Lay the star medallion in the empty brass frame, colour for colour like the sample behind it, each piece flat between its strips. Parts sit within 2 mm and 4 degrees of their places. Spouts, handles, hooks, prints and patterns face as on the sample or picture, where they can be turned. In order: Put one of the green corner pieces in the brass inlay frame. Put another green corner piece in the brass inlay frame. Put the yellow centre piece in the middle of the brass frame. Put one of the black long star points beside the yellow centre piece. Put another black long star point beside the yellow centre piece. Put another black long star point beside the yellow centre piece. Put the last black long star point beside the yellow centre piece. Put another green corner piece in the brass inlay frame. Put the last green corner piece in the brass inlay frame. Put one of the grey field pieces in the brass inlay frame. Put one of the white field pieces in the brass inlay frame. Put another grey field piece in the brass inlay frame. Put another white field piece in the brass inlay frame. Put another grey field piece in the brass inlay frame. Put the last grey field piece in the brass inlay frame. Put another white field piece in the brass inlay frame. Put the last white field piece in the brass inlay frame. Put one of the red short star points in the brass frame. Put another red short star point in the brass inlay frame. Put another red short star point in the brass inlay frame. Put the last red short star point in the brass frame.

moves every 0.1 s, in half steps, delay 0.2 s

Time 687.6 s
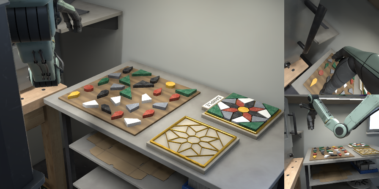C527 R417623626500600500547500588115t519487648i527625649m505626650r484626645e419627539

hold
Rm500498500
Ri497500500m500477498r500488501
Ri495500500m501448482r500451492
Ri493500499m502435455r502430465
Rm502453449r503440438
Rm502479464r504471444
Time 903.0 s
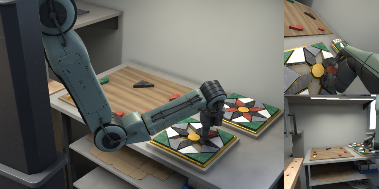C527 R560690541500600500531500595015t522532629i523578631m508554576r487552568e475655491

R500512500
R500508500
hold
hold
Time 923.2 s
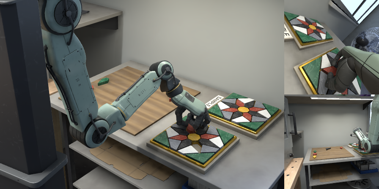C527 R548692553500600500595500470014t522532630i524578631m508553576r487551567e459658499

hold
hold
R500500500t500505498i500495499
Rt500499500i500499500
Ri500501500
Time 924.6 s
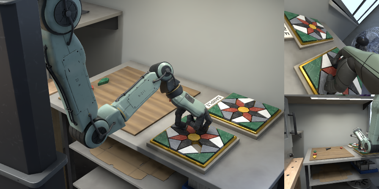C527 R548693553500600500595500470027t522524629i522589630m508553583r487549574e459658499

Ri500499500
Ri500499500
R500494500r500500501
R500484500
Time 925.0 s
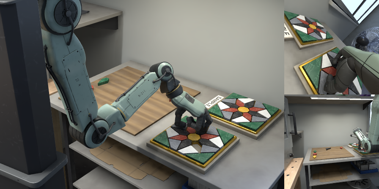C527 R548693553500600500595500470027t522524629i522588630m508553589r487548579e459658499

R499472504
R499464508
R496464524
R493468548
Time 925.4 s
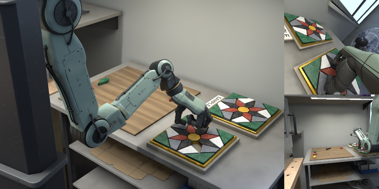C527 R548688554500600500595500470027t522524629i522588630m508553589r487548580e460657500

R491476571500502502500
R489486592500504502500
R487494601500504500500
R485498601500504500500
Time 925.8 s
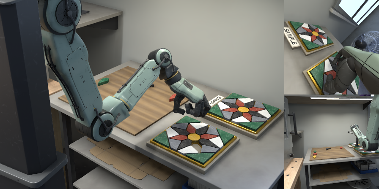C527 R546682566500600500595500469027t522524629i522588630m508553589r487548580e465654511

R485500601
R487504601502502500500
R487510603502504500500
R487516601
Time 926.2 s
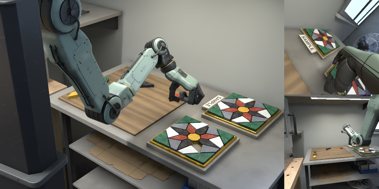C527 R543682588500600499594500466027t522524629i522588630m508553589r487548580e470647527

R486522595500502500500
R488526587
R490526575502502498500
R490524561
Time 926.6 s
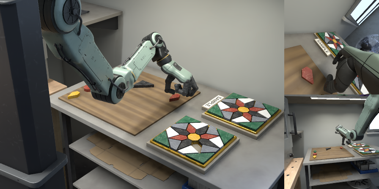C527 R540686610500600499593500463027t522524629i522588630m508553589r487548580e472636543

R493522546502502500500
R496516530
R499508516
R501504506
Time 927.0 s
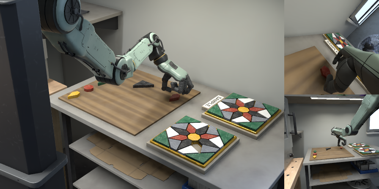C527 R538691623500600499592500462027t522524629i522588630m508553589r487548580e474627553

hold
hold
hold
hold
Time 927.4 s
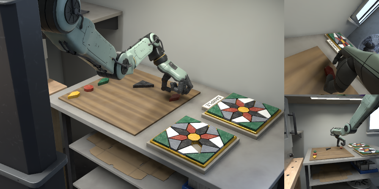C527 R538692624500600500593500462027t522524629i522588630m508553589r487548580e474626554

R500510500t500503500i500497500
R500520500502500500500t500505500i500495500
R500520500t500505500i501495500
R500516498t500504500i501495500
Ri501495500
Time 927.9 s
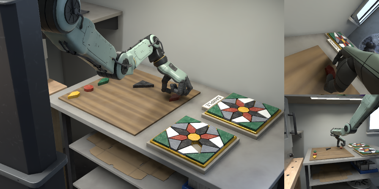C527 R538696624500600500593500462021t522528629i523584630m508553589r487548580e474626554

R500502500t500502500i500495500
Rt500502500i500495500
Rt500501500i499500500
Rt500501499i500498499r500500499
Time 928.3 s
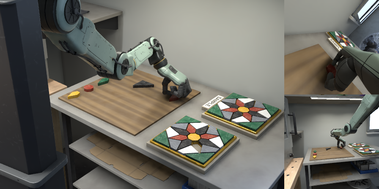C527 R538697624500600501593500462016t522531629i523579630m508553589r487548580e474626554

Rt501502498i501497498m500500497r500501497
Rt501503499i501495499m500500496r500500497
Rr500500497
Rt500504499i501495499m500500496r500500497
Ri501494498m500500496r500500497
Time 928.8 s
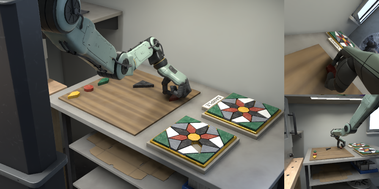C527 R538697624500600501593500462015t523531629i523578630m508553586r487549577e474626554

R500500500t500505498r500501497
R500488500i501493497m500500497r500501497
R500472498t500506497i501492497m500500497r500501497
R501454494500498500500t500508497i501491497r500501497
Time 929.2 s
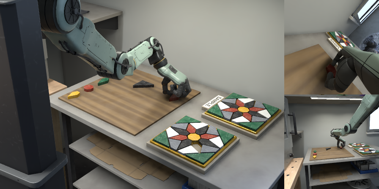C527 R538696624500600501593500462014t523532629i524578631m508553581r487549573e474626553

R503446486500496500500i501490496m500501498
R504454468500492500500t500509496m500501498r500501498
R507466452498488500500
R508476438498486500500i502489495m500500498r499501498
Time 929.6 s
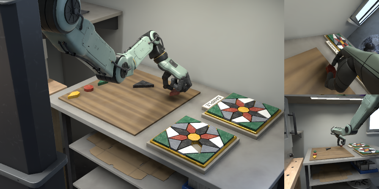C527 R538686622500600501593500464015t523532630i523578631m508553579r487550570e473631548

R507484428500482500500
R509492418500480500500
R511498410500478500500
R513500401498474500500
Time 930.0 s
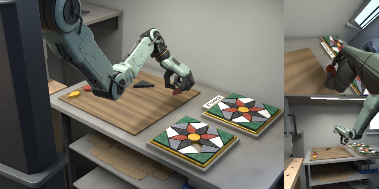C527 R540681608500600501597500476015t523532630i523578631m508554577r486551568e470643533

R512502394498474500500
R512502394500474500500
R511500396500474500500
R512500394498474500500
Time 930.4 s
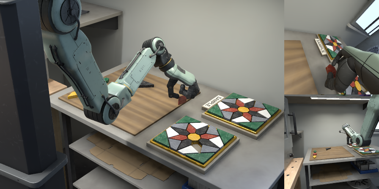C527 R543681583500600501600500498015t523532630i523578631m508554576r486551568e465653513

R514502395498474500500
R513506397500474500500
R511510396500474500500
R511514396498474500500
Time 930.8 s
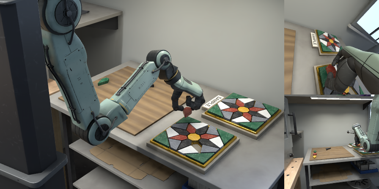C527 R546681562500600501599500516015t523532630i523578631m508554576r486551568e458658496

R513520401498476500500
R511522408498478500500
R508520426498482500500
R507516442498486500500
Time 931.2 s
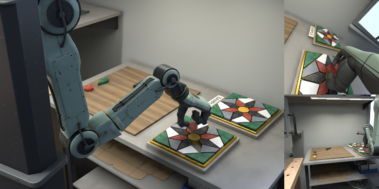C527 R548686537500600500593500537015t523532630i523578631m508554576r486551568e450660487

R503514462500492500500
R502510478500496500500
R502504490498498500500
hold
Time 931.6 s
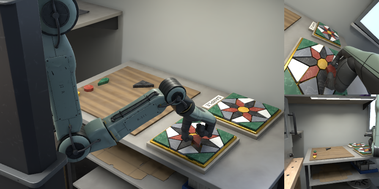C527 R549689528500600501590500544015t523532630i523578631m508554576r486551568e447660485

R500500500
hold
hold
R500506502
R500510502
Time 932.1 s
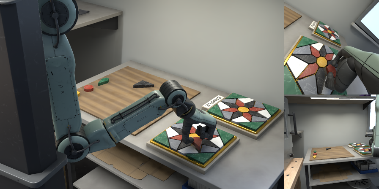C527 R550689528500600500590500544015t523532630i523578631m508554576r486551568e447660485

R500514500
R500514500
R500512500
R500508500
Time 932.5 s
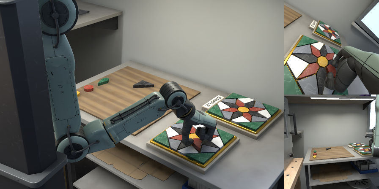C527 R550691528500600500590500544015t523532630i523578631m508554576r486551568e447660484

hold
hold
R498502500t499507497i501492497
Rt500502499i501497499
R500502500t500499500i500501500
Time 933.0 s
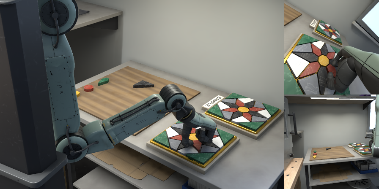C527 R550693528500600500590500544015t523532630i523578631m508554576r486551568e446660484

hold
Rt500498500
Rt500498500i499502500
Rt500496500i499504500
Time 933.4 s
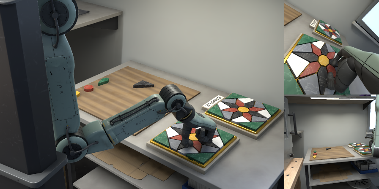C527 R550693528500600500590500544016t523531629i523578631m508554576r486551568e446660484

Rt500492500i499510500m500499504r500499503
Rt499490502i498514500m500499508r501498507
Rt498486507i497517505m500498509r501497508
Rt498485512i497515509m500500507r501498507
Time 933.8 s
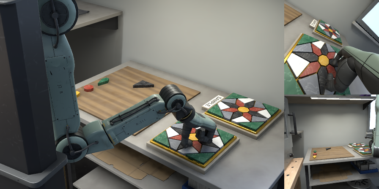C527 R550693528500600500590500544024t522525629i523584630m508553579r486551569e446660484

Rt498484512i498510509m499500505r500499505
R496512497500500502500i498509508
Rt496487504i499503504m500500502r500500502
Rt498489502i500496501
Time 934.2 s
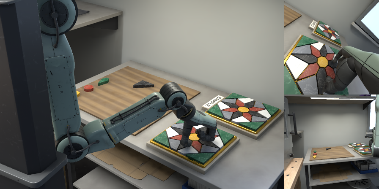C527 R550690528501600500590499544039t521519639i519602639m508552588r487548578e448660485

Rt495491501i500495500m500500501
R494524497t495493500i500494499
R494514497t496495500i501494499
R495498495t498497500i501493499
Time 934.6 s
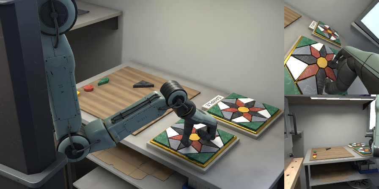C527 R550690528500600500590500544043t518514640i519601641m508552589r487548579e448660485

R493470493t499498500
R493440493t502502500
R488428488t503505499i500501500
R483432483t504505499
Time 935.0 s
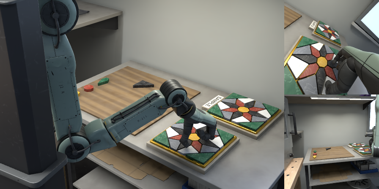C527 R549685527500600500590500544043t516511640i520594640m508552589r487548579e449660485

R479440480t502503499
R478448478
R480458478
R481466482
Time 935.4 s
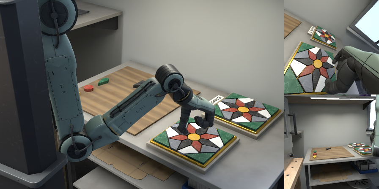C527 R545671523501600500590499544038t520516639i520595640m508552589r487548579e450660485

R486476487
R491486492
R497494495
hold
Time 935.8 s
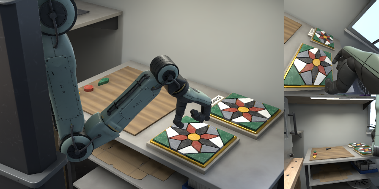C527 R541664520500600500590500544038t519516639i520595640m508552589r487548579e451660485

R500500500
hold
hold
hold
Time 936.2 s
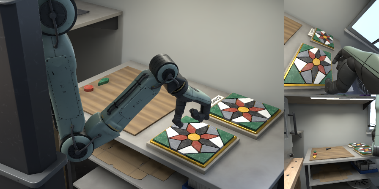C527 R541664519500600500590500544038t519516639i520595640m508552589r487548579e451660485

hold
hold
hold
hold
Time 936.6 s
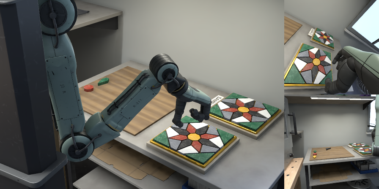C527 R541664519500600500590500544038t519516639i520595640m508552589r487548579e451660485

hold
hold
hold
hold
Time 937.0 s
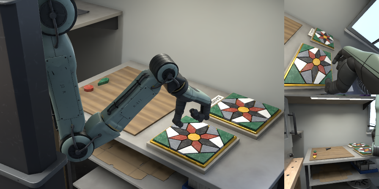C527 R541664519500600500590500544038t519516639i520595640m508552589r487548579e451660485

done
